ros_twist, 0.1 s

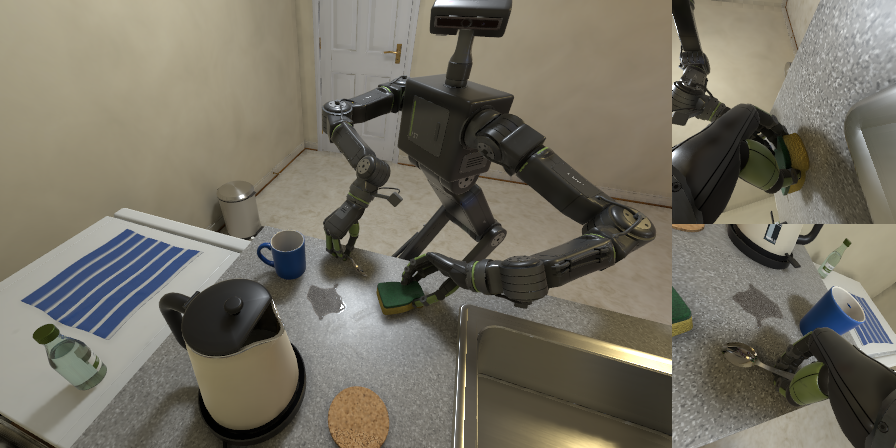R 481 215 13, -2 10 -99, 99 15 0, 0, tips 16 40 122, 23 52 124, 6 52 123, -10 40 60, -21 40 54. L 397 395 24, 70 -23 -67, 30 95 0, 34, tips 15 -18 125, 21 -68 126, 4 -67 126, -13 -59 121, -27 -60 109. Camera 738 718 559, -33 -71 -62, -91 42 0

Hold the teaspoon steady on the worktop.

right_twist: {linear: {x: 0.000, y: -0.001, z: -0.005}, angular: {x: 0.00, y: 0.00, z: 0.00}}
right_gripper: {position: 0.000}
right_thumb: {thumb_x: 0.000, thumb_y: 0.000, thumb_z: 0.000}
right_index: {index_x: 0.000, index_y: 0.000, index_z: 0.000}
right_middle: {middle_x: 0.000, middle_y: 0.000, middle_z: 0.000}
right_ring: {ring_x: 0.000, ring_y: 0.000, ring_z: 0.000}
right_little: {little_x: 0.000, little_y: 0.000, little_z: 0.000}
left_twist: {linear: {x: 0.000, y: 0.000, z: 0.000}, angular: {x: 0.00, y: 0.00, z: 0.00}}
left_gripper: {position: 0.019}
left_thumb: {thumb_x: 0.000, thumb_y: 0.000, thumb_z: 0.000}
left_index: {index_x: 0.000, index_y: 0.000, index_z: 0.000}
left_middle: {middle_x: 0.000, middle_y: 0.000, middle_z: 0.000}
left_ring: {ring_x: 0.000, ring_y: 0.000, ring_z: 0.000}
left_little: {little_x: 0.000, little_y: 0.000, little_z: 0.000}
